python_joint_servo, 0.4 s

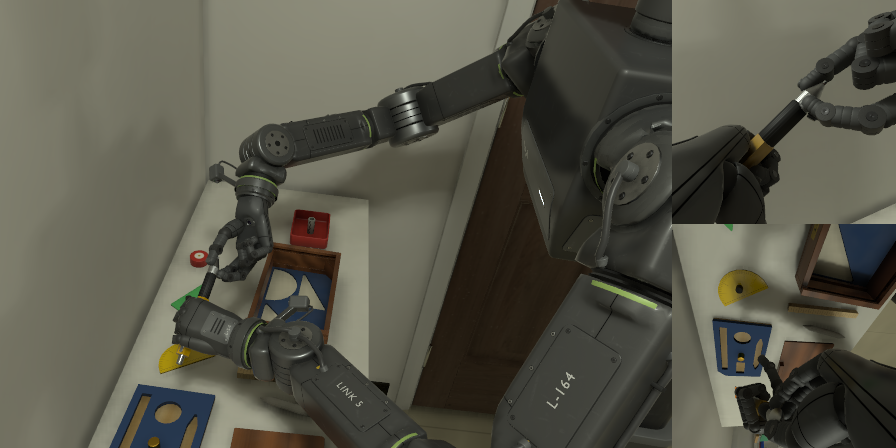R joints 41 28 -56 89 91 -55 160, 517 34 988, 37 93 -6, -47 13 -87, 9, tips 13 29 104, 19 50 105, 5 50 105, -9 36 47, -18 35 43. L joints 18 33 -55 95 -48 -27 115, 546 73 914, 53 -49 -69, -82 -9 -57, 18, tips -12 -6 100, 17 -36 54, 5 -35 54, -9 -33 46, -18 -32 48. Torso joints 839. Base. Camera 338 636 1516, 3 -82 -57, -99 -12 12
right.servo_j([0.710, 0.490, -0.978, 1.545, 1.583, -0.961, 2.793])
right.gripper.move(0.009)
right.move_thumb(0.013, 0.029, 0.104)
right.move_index(0.019, 0.050, 0.105)
right.move_middle(0.005, 0.050, 0.105)
right.move_ring(-0.009, 0.036, 0.047)
right.move_little(-0.018, 0.035, 0.043)
left.servo_j([0.319, 0.583, -0.952, 1.666, -0.839, -0.477, 2.013])
left.gripper.move(0.018)
left.move_thumb(-0.012, -0.006, 0.100)
left.move_index(0.017, -0.036, 0.054)
left.move_middle(0.005, -0.035, 0.054)
left.move_ring(-0.009, -0.033, 0.046)
left.move_little(-0.018, -0.032, 0.048)
torso.move(0.839)
base.move(0.000, 0.000, 0.000)

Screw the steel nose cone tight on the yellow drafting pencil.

right.servo_j([0.718, 0.491, -0.985, 1.544, 1.596, -0.963, 2.841])
right.gripper.move(0.000)
right.move_thumb(0.013, 0.032, 0.103)
right.move_index(0.020, 0.048, 0.104)
right.move_middle(0.005, 0.048, 0.104)
right.move_ring(-0.009, 0.036, 0.046)
left.servo_j([0.320, 0.584, -0.953, 1.669, -0.836, -0.480, 2.011])
left.gripper.move(0.019)
left.move_index(0.016, -0.038, 0.053)
left.move_middle(0.005, -0.036, 0.052)
left.move_ring(-0.009, -0.034, 0.046)
left.move_little(-0.018, -0.035, 0.046)
